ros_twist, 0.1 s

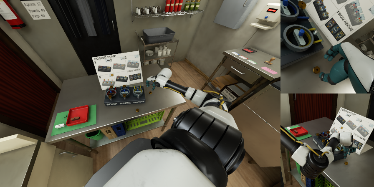R 426 -489 88, -1 0 -100, 100 -3 -1, 43, tips 15 18 124, 24 76 126, 6 76 125, -10 40 66, -21 39 59. Base. Head -40 50. Camera 49 -56 682, 49 -41 -77, -64 -77 0

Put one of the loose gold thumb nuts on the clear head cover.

twist: {linear: {x: -0.007, y: -0.017, z: -0.081}, angular: {x: 0.00, y: 0.02, z: 0.47}}
gripper: {position: 0.043}
thumb: {thumb_x: 0.000, thumb_y: 0.000, thumb_z: 0.000}
index: {index_x: 0.000, index_y: 0.000, index_z: 0.000}
middle: {middle_x: 0.000, middle_y: 0.000, middle_z: 0.000}
ring: {ring_x: 0.000, ring_y: 0.000, ring_z: 0.000}
little: {little_x: 0.000, little_y: 0.000, little_z: 0.000}
cmd_vel: {linear: {x: 0.000, y: 0.000}, angular: {z: 0.00}}
head: {pan: 0.00, tilt: 0.00}
